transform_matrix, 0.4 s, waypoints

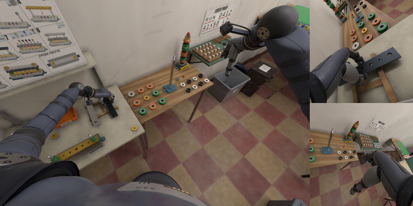R 602 -197 1187, 0 0 -100, 100 0 0, 96, tips 15 -12 123, 21 106 124, 4 106 125, -13 107 122, -28 104 102. L 540 407 834, -1 0 -100, -73 69 0, 30, tips 14 -23 124, 24 -67 126, 7 -68 125, -10 -40 60, -21 -40 55. Base. Camera 124 14 1519, 56 10 -82, 18 -98 0
right matrix: 0.000 1.000 -0.003 0.602 1.000 0.000 0.000 -0.197 0.000 -0.003 -1.000 1.187; gripper: 0.096; thumb: 0.015 -0.012 0.123; index: 0.021 0.106 0.124; middle: 0.004 0.106 0.125; ring: -0.013 0.107 0.122; little: -0.028 0.104 0.102
left matrix: -0.686 -0.728 -0.005 0.540 -0.728 0.686 -0.002 0.407 0.005 0.003 -1.000 0.834; gripper: 0.030; thumb: 0.014 -0.023 0.124; index: 0.024 -0.067 0.126; middle: 0.007 -0.068 0.125; ring: -0.010 -0.040 0.060; little: -0.021 -0.040 0.055
base: 0.000 0.000 0.000

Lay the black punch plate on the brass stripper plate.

right matrix: 0.000 1.000 0.000 0.599 1.000 0.000 0.000 -0.197 0.000 0.000 -1.000 1.188
left matrix: -0.438 -0.899 -0.001 0.476 -0.899 0.438 0.003 0.415 -0.002 0.002 -1.000 0.869; gripper: 0.015; thumb: 0.017 -0.042 0.119; index: 0.023 -0.055 0.122; middle: 0.006 -0.060 0.123; ring: -0.010 -0.040 0.058; little: -0.021 -0.041 0.052
base: -0.001 0.000 0.000
